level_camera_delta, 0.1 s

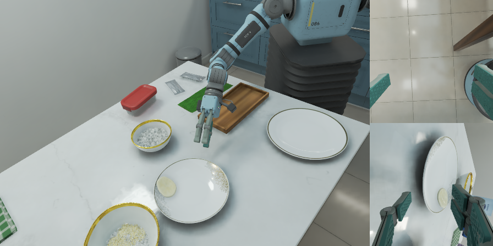R -10 605 598, -29 55 -79, -19 -84 -51, 65. L 753 651 609, -21 95 -22, -68 2 74, 120. Camera 1445, -8 65 75, 99 12 0

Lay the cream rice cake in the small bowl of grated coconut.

R498518494500500500467 L500500500
